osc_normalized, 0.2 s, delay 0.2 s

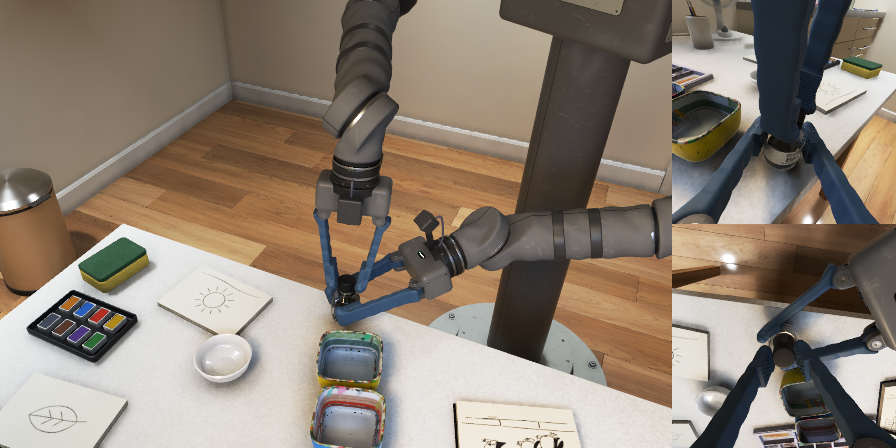R 668 73 78, 13 6 -99, -67 74 -4, 25. L 680 73 33, 91 -33 -26, -37 -92 -11, 35. Camera 1085 576 671, -49 -63 -60, -78 62 -1

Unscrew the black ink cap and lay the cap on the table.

[-0.002, -0.002, -0.002, -0.076, -0.044, 0.605, 1.00, 0.000, 0.000, 0.000, 0.000, 0.000, 0.000, 0.57]
